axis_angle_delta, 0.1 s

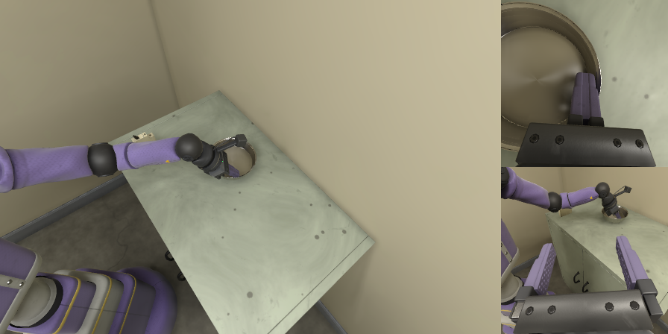R 340 -106 284, -9 99 -7, 99 10 13, 68. L 480 382 41, 58 17 -80, 27 -96 0, 0. Camera 547 8 664, -3 54 -84, 99 12 4

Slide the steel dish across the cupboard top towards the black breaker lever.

right position: 0.0 0.0 0.0; rotation: 0.66 -0.74 0.14 0.1
left position: 1.4 -4.0 0.0; rotation: -0.13 -0.18 -0.98 3.1; gripper: 0.0
